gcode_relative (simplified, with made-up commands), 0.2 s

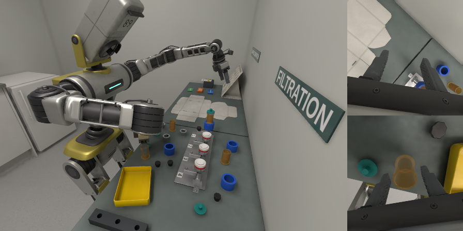R 195 46 62, 0 0 -100, 51 -86 0, 57. L 526 500 329, 36 21 -91, 50 -87 0, 60. Base. Camera 534 -532 594, -27 84 -46, 95 31 1

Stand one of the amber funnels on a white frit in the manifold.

T1 G91 G1 X0.0 Y0.3 Z-4.5
